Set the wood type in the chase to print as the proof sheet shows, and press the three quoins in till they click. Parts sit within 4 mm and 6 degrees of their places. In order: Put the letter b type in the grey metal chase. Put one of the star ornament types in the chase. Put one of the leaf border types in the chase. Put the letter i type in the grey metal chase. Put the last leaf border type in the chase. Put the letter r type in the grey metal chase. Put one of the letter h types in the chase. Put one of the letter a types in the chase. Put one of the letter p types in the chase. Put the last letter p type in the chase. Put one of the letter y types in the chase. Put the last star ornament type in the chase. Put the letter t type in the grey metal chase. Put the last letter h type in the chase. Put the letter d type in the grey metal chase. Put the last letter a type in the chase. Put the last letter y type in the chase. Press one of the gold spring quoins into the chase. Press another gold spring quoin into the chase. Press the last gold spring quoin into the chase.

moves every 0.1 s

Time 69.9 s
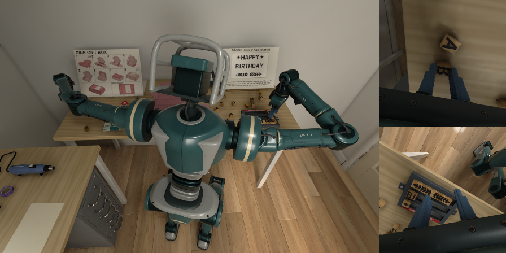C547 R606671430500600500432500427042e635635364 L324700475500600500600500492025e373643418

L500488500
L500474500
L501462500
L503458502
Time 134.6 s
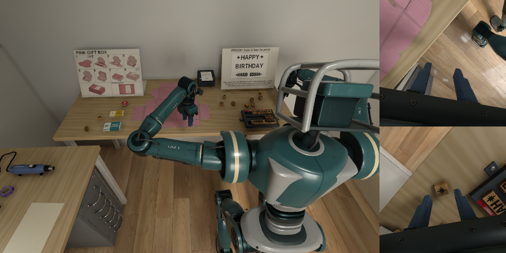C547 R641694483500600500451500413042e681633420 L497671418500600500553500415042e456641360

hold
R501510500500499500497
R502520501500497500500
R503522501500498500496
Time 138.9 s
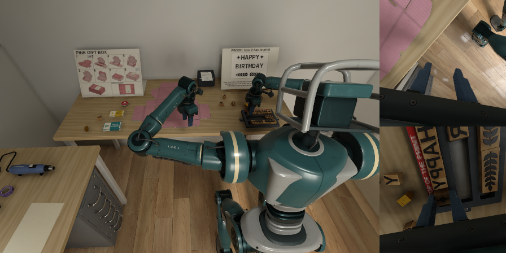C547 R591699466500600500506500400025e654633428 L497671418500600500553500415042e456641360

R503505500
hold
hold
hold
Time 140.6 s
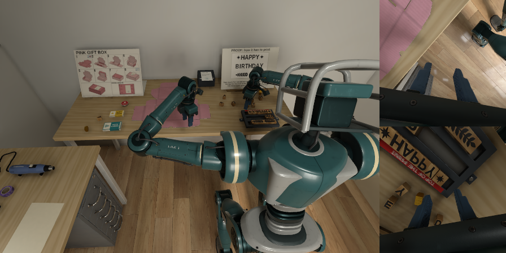C547 R585690470500600500439500420042e647629428 L497671418500600500553500415042e456641360

R491496505500530500500
R494497504500520500500
hold
hold
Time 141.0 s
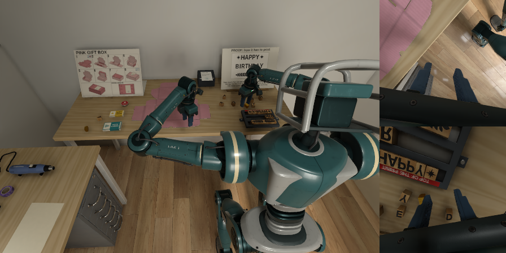C547 R582689472500600499418500443042e643629427 L497671418500600500553500415042e456641360

hold
B501501501
B503503504
B506507508
B509511512
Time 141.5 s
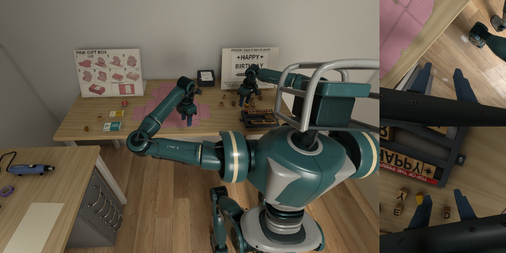C547 R580689473500600500419500442042e640629429 L495671418500600500554500416042e454641360

B512514516
B514517521
B517521525
B519524528
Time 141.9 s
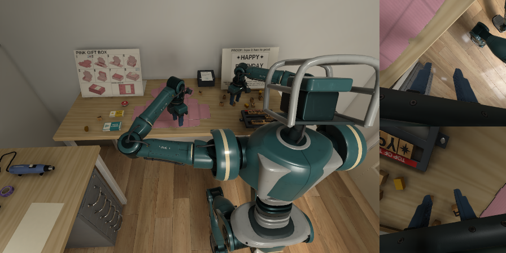C547 R565689477500600500422500437042e628629437 L483671418500600500558500419042e446641357

B521527532
B523530535
B526533538
B528535540
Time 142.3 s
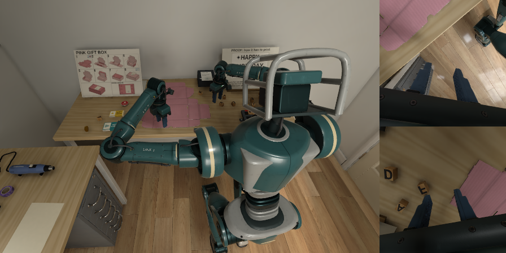C547 R537689483500600500429500430042e604629450 L462671416500600500566500425042e432641352

B529536542
B529538544
B530539546
B531540547
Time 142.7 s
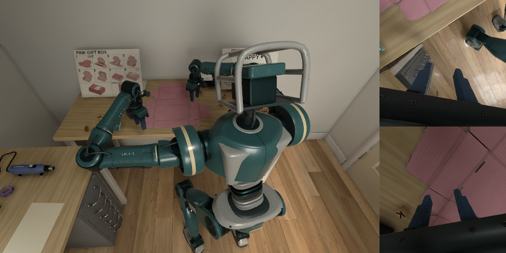C547 R502689487500600499439500421042e573629462 L437671410500600500575500434042e414641343

B532541548
B532542549
B532542549
B532542548
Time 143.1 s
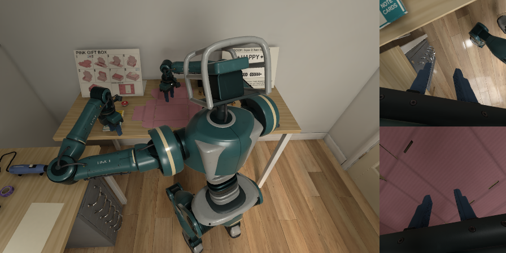C547 R463689485500600500451500413042e537629471 L409671400500600500584500446042e397641330

B531540547
B531539546
B530538544
B529537542
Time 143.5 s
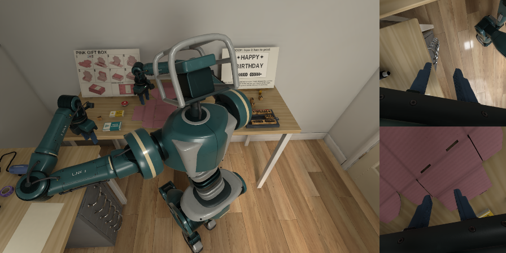C547 R427689478500600500463500407042e501629474 L385671387500600500591500458042e382641316

B527534540
B525532538
B523529535
B521526531
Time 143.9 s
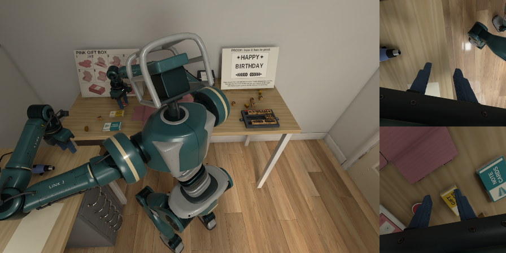C547 R397689469501600500474500404042e472629473 L366671373500600500595500468042e371641302

B519523527
B516521524
B514517520
B511514516
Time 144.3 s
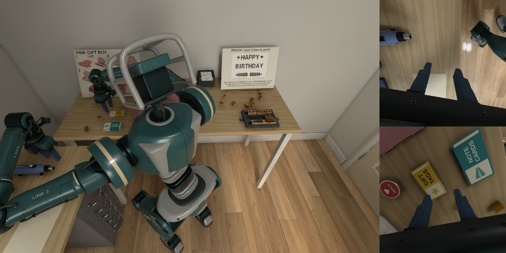C547 R379689461501600500481500402042e453629471 L355671364500600500597500475042e365641293

B508510512
B505506508
hold
hold
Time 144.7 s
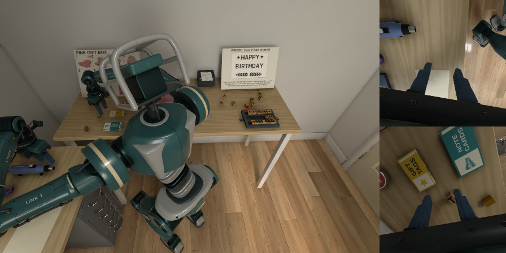C547 R373689458501600500483500401042e447629470 L351671360500600500597500478042e363641290

hold
hold
hold
R498501500500507500500
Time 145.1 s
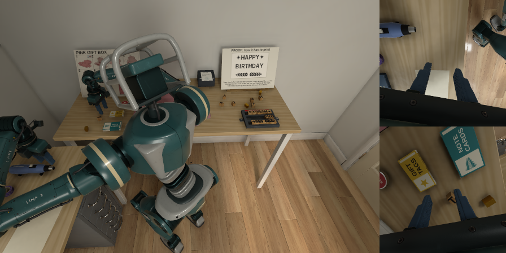C547 R373689458500600500483500401042e447629470 L351671360500600500597500478042e363641290

R495502499500515500500
R491504498500524500500
R489504498500531500500
R488505498500535500500
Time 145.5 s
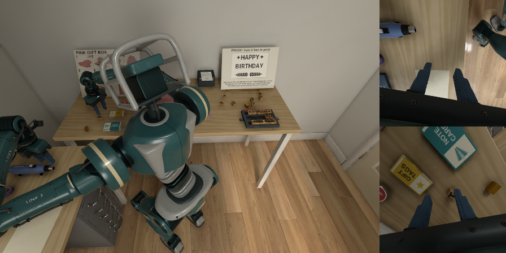C547 R370690458500600500452500412042e444630467 L351671360500600500597500478042e363641290

R487505498500536500500
R487506498500536500500
R488506499500534500500
R491508499500527500500
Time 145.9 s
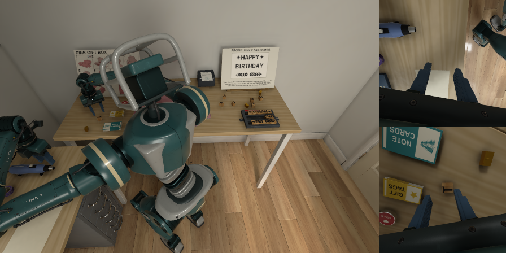C547 R365693457500600500415500447042e440632461 L351671360500600500597500478042e363641290

R494508499500519500500
R496505499500510500500
R499502500500504500500
hold
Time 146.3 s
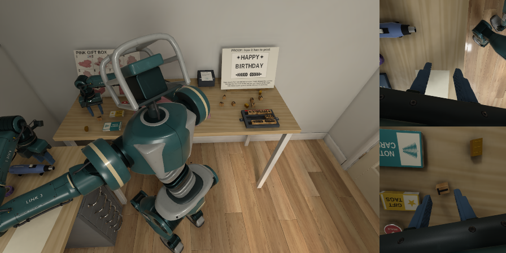C547 R363695457500600500407500464042e438634458 L351671360500600500597500478042e363641290

hold
R499506499500498500497
R499512498500496500500
R499516498500497500496
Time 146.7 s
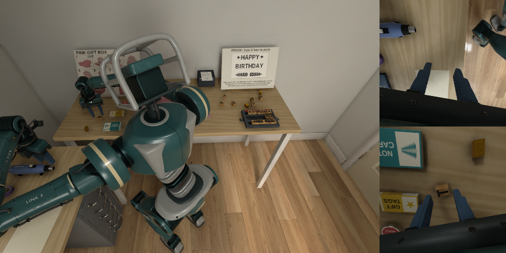C547 R363698457500600500408500461039e437636458 L351671360500600500597500478042e363641290

R500513499
R500508500
hold
hold
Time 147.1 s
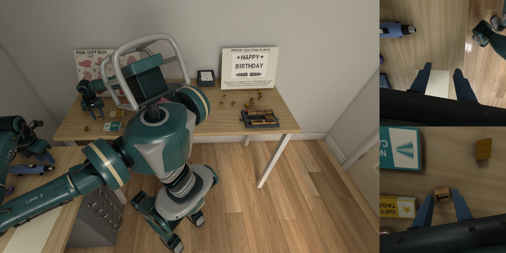C547 R363701457500600500408500461035e437637458 L351671360500600500597500478042e363641290

hold
R500500500501500500484
R500501500
hold
hold
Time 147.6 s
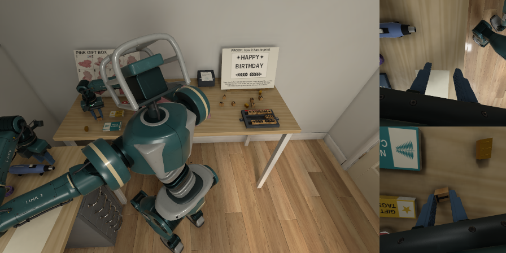C547 R363701457500600501408500461025e437637458 L351671360500600500597500478042e363641290

hold
R500501500499500500493
R500501500500500500504
R500499500500500500500
R500489500
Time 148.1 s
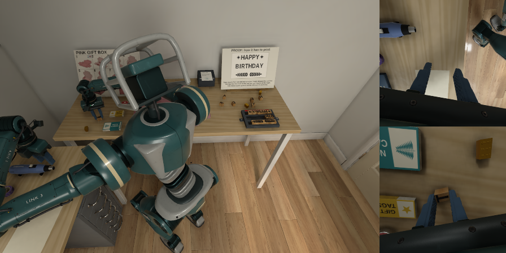C547 R363701457500600500408500461025e437637458 L351671360500600500597500478042e363641290

R501477500499499500500
R509469502500494500500
R519469505500488500500
R534479510500479500500
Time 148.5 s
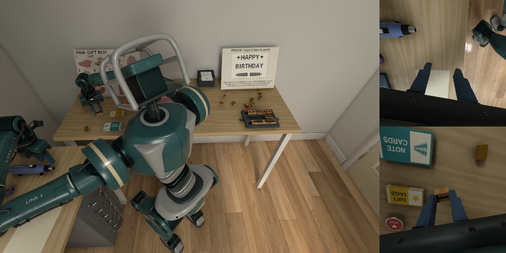C547 R367690457500600500412500453025e441630463 L351671360500600500597500478042e363641290

R546490512500472500500
R553496514500467500500
R556496515500465499500
R557497515500464499500
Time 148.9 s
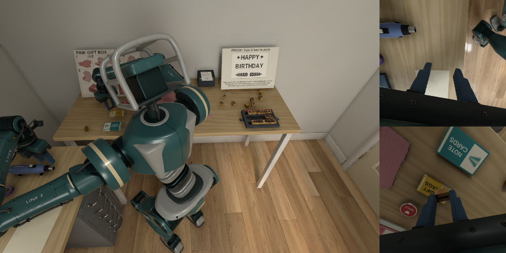C547 R388687463499600501441500419025e460625481 L351671360500600500597500478042e363641290

R556497514500465499500e550494529
R546498512500471499500
R534498509500479499500
R519500505500487499500
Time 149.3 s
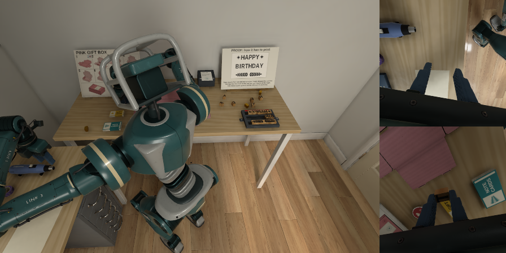C547 R407686467500600500479500402025e478623490 L351671360500600500597500478042e363641290

R508500502
R501500500
hold
hold
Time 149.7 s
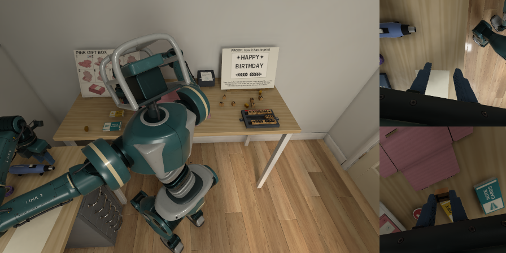C547 R409686467500600500484500401025e480623491 L351671360500600500597500478042e363641290

B499498497
B497494490
B494489482
B492485473
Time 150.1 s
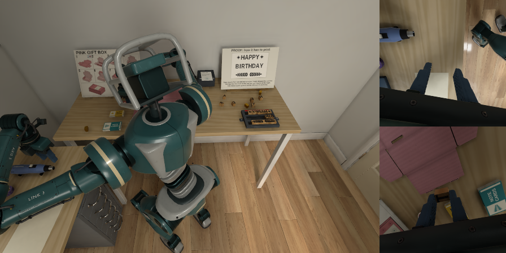C547 R414686470500600500481500402025e486623491 L353671364500600500597500475042e364641294

B489481466
B487477459
B485473452
B483470446
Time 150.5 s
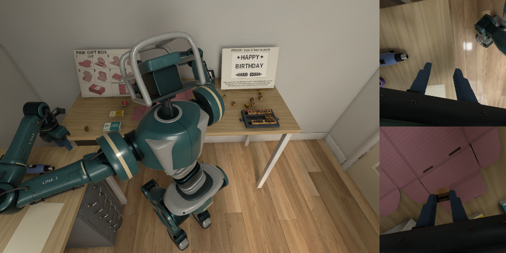C547 R436686479500600500470500405025e510623492 L364671382500600500593500464042e366641311

B481467442
B480466438
B479464435
B478463433
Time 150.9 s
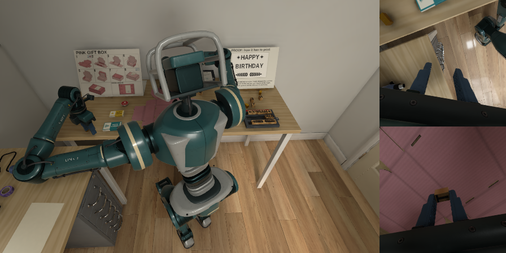C547 R473686489500600500453500412025e548623488 L384671406500600500585500448042e373641336

B478463433
B478463433
B479464435
B480465437
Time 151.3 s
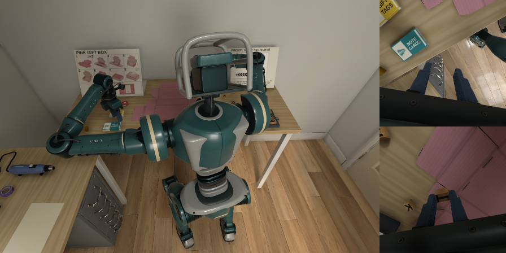C547 R514686491500600500437500422025e587623476 L411671427500600500573500432042e386641361

B481467440
B483469445
B484473451
B486476457
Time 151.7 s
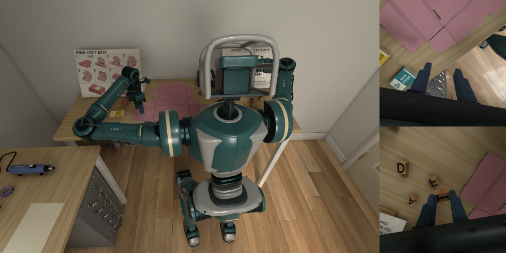C547 R548686487500600500425500434025e618623460 L436671441500600500561500421042e401641379

B489480464
B492484471
B494488479
B496493488
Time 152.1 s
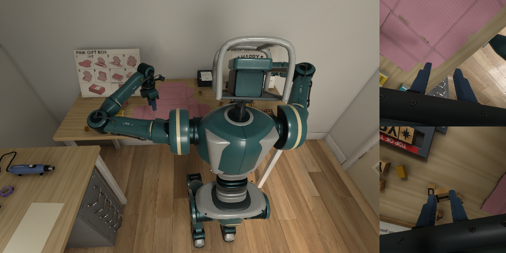C547 R566686483500600500419500441025e633623450 L450671447500600500554500416042e410641388

hold
hold
R510501494500493500500
R523502487500484500500
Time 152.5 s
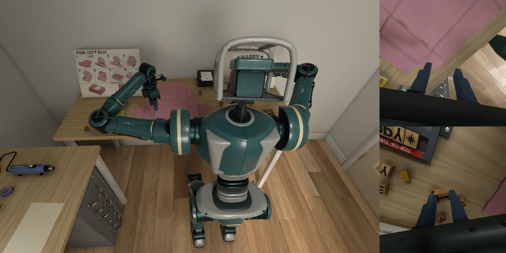C547 R569686481500600500421500438025e636624448 L451672447500600500553500415042e410641389

R537503478500475500500
R546503473500468500500
R551504469500465500500
R553504468500463499500
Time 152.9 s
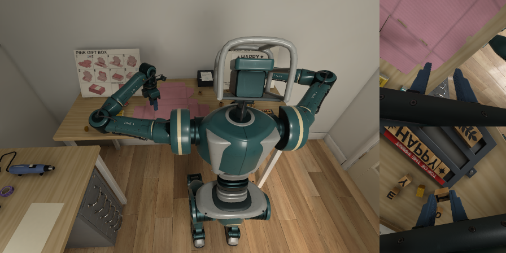C547 R587687470499600501454500411025e654627436 L451671447500600500553500415042e411641389

R552505469500464499500
R548506472499467499500e537512455
R536511479499475499500
R522515487499485499500
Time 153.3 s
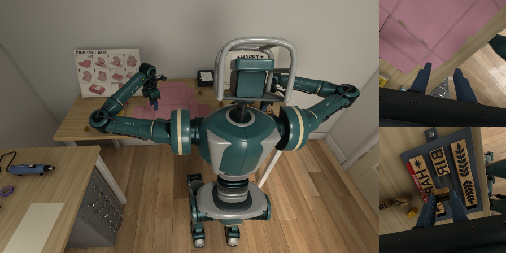C547 R606690458500600500499500400025e669633418 L451671447500600500553500415042e411641389

R510512494499493499500
hold
hold
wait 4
R501500500
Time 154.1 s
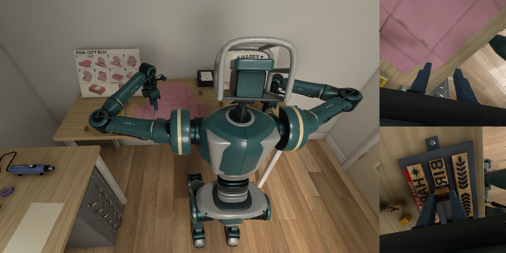C547 R608693457500600499505499400025e671634416 L451671447500600500553500415042e411641389

hold
hold
hold
R500503499
R500506498501500501500
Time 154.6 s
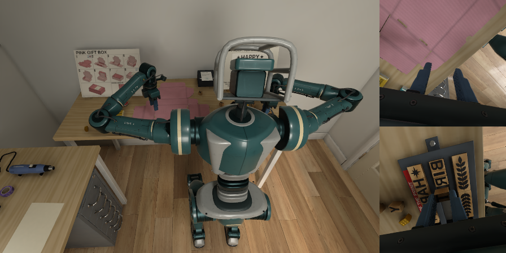C547 R608693456500600500505500400025e671635416 L451671447500600500553500415042e411641389

R500509499
R500510500500500500500
R500511500
R501510500
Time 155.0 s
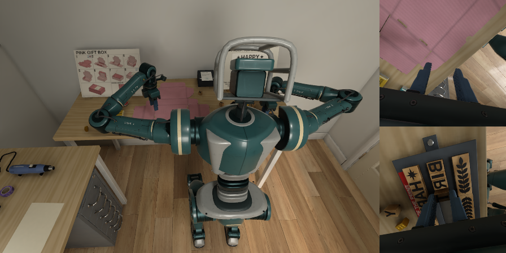C547 R608698456500600500505500400025e671636415 L451671447500600500553500415042e411641389

R502508500
R503505500
hold
hold
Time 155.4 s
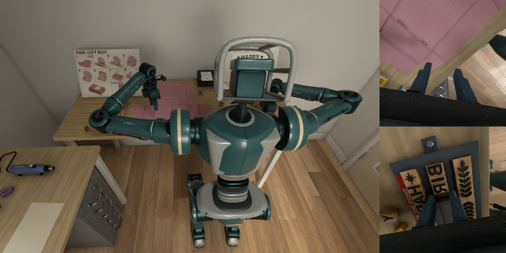C547 R609700456500600500505500400025e671637415 L451671447500600500553500415042e411641389

hold
R500501500500500500510
R500501500500500500507
hold
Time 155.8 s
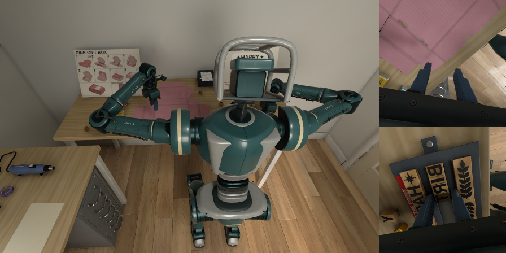C547 R609700456500600500505500400032e671637415 L451671447500600500553500415042e411641389

hold
R500496500
R500490500
R500484507
R502480518500499500500
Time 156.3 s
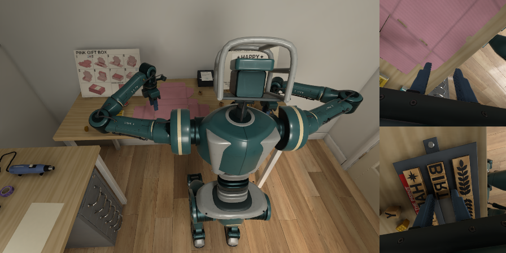C547 R609696457500600500505500400032e671636415 L451671447500600500553500415042e411641389

R504483534500497500510
R507492549500496500500e487492521
R508499559500496500500e482493527
R509500563501496500500e478493529
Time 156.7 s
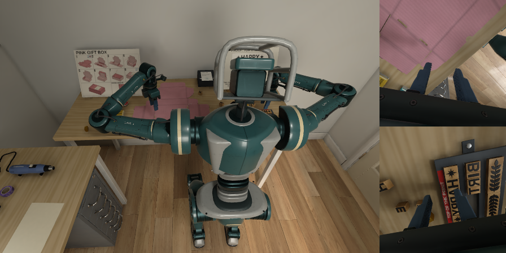C547 R612692476500600500510500400042e666633423 L451671447500600500553500415042e411641389

R509500562501496500500
R509500561501496500500
R508503552501497500500
R506509537501498499500
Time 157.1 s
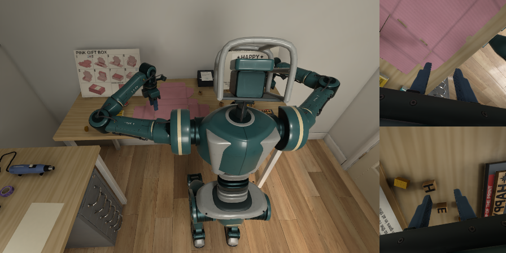C547 R617692500499600499515500401042e656633436 L451671447500600500553500415042e411641389

R504510522
R501506509501499500500
R500502502
hold
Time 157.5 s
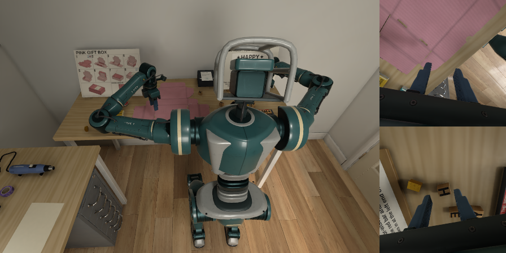C547 R618695506499600500517500401042e652634439 L451671447500600500553500415042e411641389

hold
R500507499500498499497
R499513498500496499493
R499516498
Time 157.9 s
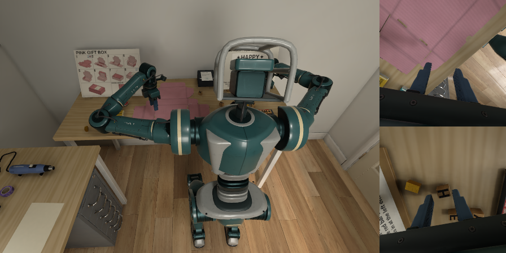C547 R617698505500600500519500402035e652635439 L451671447500600500553500415042e411641389

R500514499
R500509500
hold
hold
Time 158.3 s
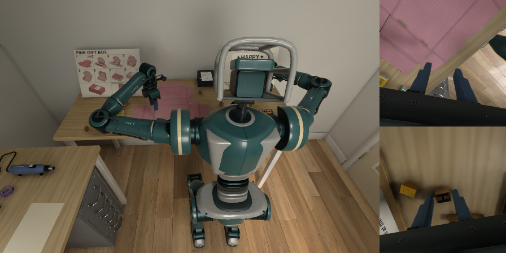C547 R617701505500600500520500402035e652636440 L451671447500600500553500415042e411641389

hold
R500500500500500500484
hold
R500501500
hold
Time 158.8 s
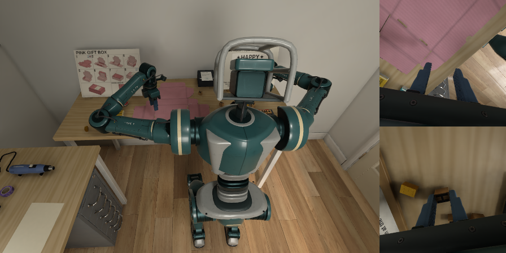C547 R617701505500600500520500402025e652636440 L451671447500600500553500415042e411641389

hold
R500501500500500500493
R500501500500500500504
R500499500
R500488500
R499475498
R497468487500501500500
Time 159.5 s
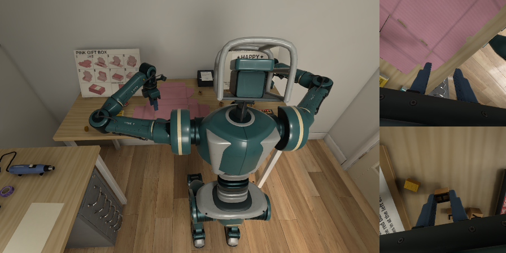C547 R617695504500600500520500402025e653635439 L451671447500600500553500415042e411641389

R494472473500502500500
R490483457500504500500e521490478
R487494444499505500500e524494474
R485500437499506500500
